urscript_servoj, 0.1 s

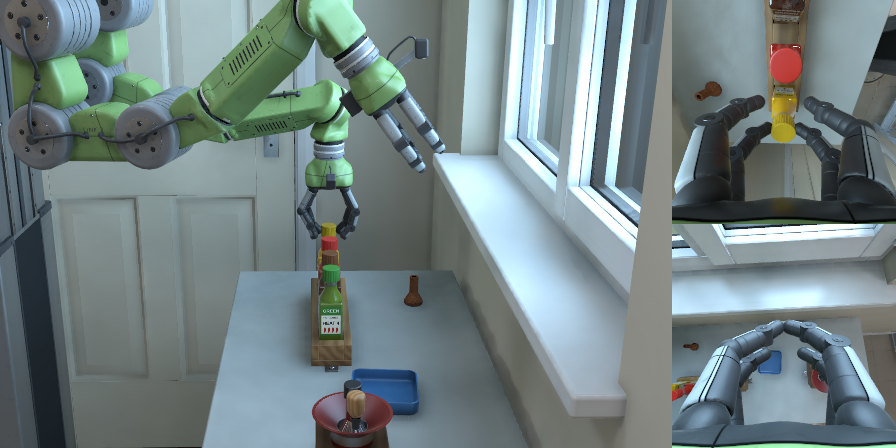R joints 14 -3 85 53 49 -120 120, 629 -300 437, 61 0 -79, 0 -100 0, 0, tips 18 -6 146, 18 7 145, -18 24 146, -18 -24 146. L joints -9 -20 79 43 45 -128 57, 488 130 171, 0 0 -100, -100 -4 0, 42, tips 18 29 146, 18 -29 147, -18 -20 149, -18 20 149. Torso joints 802. Base. Camera 504 -1448 719, 0 95 -32, 100 0 1
servoj([0.2517, -0.0595, 1.4805, 0.9185, 0.8636, -2.0898, 2.0984]) # right
rq_move(255) # right
set_thumb([0.018, -0.006, 0.146]) # right
set_index([0.018, 0.007, 0.145]) # right
set_middle([-0.018, 0.024, 0.146]) # right
set_ring([-0.018, -0.024, 0.146]) # right
servoj([-0.1644, -0.3523, 1.3823, 0.7528, 0.7905, -2.2265, 0.9927]) # left
rq_move(169) # left
set_thumb([0.018, 0.029, 0.146]) # left
set_index([0.018, -0.029, 0.147]) # left
set_middle([-0.018, -0.020, 0.149]) # left
set_ring([-0.018, 0.020, 0.149]) # left
set_torso([0.802])
set_base([0.000, 0.000, 0.0000])

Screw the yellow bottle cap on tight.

servoj([0.2511, -0.0578, 1.4794, 0.9174, 0.8627, -2.0892, 2.0984]) # right
set_thumb([0.018, -0.004, 0.145]) # right
set_index([0.018, 0.005, 0.144]) # right
set_middle([-0.018, 0.023, 0.146]) # right
servoj([-0.1608, -0.3756, 1.3365, 0.8483, 0.8212, -2.2724, 0.5051]) # left
rq_move(168) # left
set_index([0.018, -0.030, 0.147]) # left
set_middle([-0.018, -0.007, 0.145]) # left
set_ring([-0.018, 0.006, 0.144]) # left
set_base([0.000, 0.000, 0.0002])
